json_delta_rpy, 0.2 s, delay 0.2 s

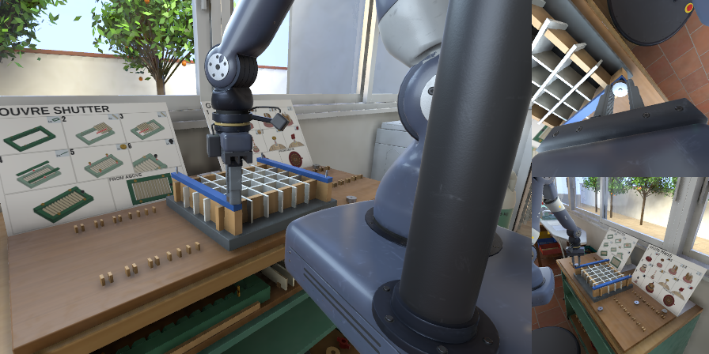R 318 193 122, 0 0 -100, -99 15 0, 25. Base. Camera -182 360 317, 87 -40 -29, -42 -91 2

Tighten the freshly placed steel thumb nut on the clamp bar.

{"arm": {"position": {"x": 0.0, "y": 0.0, "z": 0.4}, "rotation": {"roll": 0.0, "pitch": 0.0, "yaw": -7.2}, "grip": 0.00}}
